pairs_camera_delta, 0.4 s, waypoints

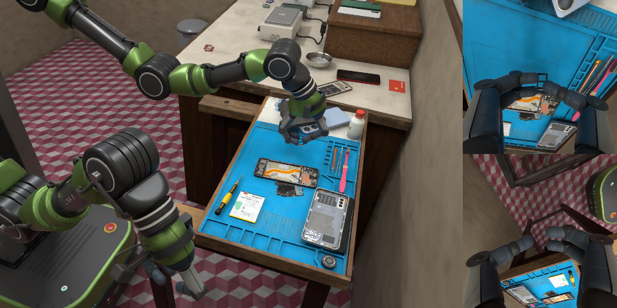R -93 211 584, -2 77 64, -77 -42 48, 17, tips 0 -18 129, 12 16 130, -12 17 130. L 179 -30 942, -3 78 63, 99 13 -11, 6, tips 0 13 129, 12 -10 130, -12 -11 131. Camera 621, 2 -77 -64

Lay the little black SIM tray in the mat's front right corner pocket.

R: position x=+0 y=+0 z=+0 grip=+1 thumb thumb_x=+0 thumb_y=+0 thumb_z=+0 index index_x=+0 index_y=+0 index_z=+0 middle middle_x=+0 middle_y=+0 middle_z=+0 | L: position x=-73 y=+52 z=-71 rotation rx=+0.4 ry=+3.5 rz=+2.8 grip=-6 thumb thumb_x=+0 thumb_y=-3 thumb_z=-2 index index_x=+0 index_y=+2 index_z=-1 middle middle_x=+0 middle_y=+4 middle_z=-3
